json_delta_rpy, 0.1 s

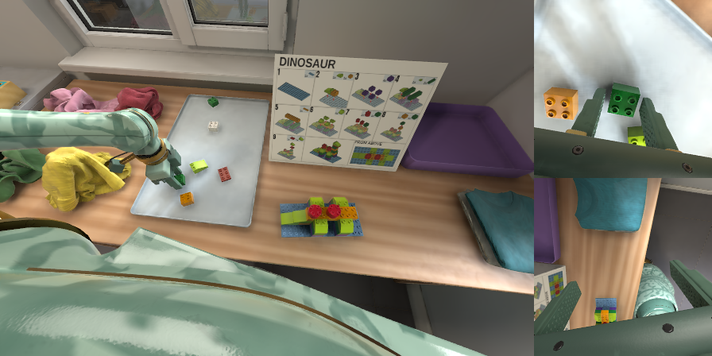R 417 -488 356, 0 0 -100, -85 -53 0, 110. L 341 365 26, 0 -1 -100, 84 54 0, 43. Base. Camera 176 20 507, 46 15 -87, 31 -95 0

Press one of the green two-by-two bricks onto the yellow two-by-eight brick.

{}
